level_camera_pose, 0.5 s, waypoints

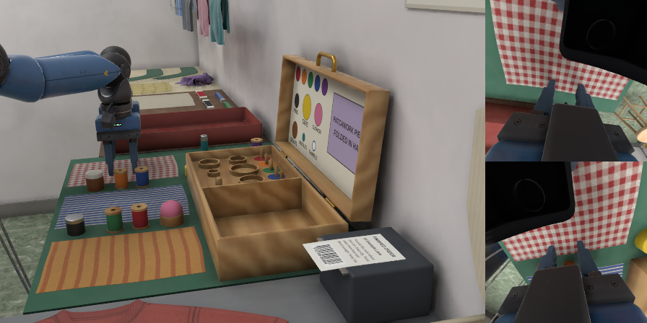R -286 390 1174, 0 100 -1, 98 0 19, 42. L -310 389 1298, 0 100 0, -98 -1 -19, 42. Base. Camera 1177, -1 31 95, 100 3 0
R429598543500600499598500519042 L423597575500600500402499481042 B500500500

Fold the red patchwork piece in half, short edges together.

R429602544500600500598500519042 L422602575500600500402500481042
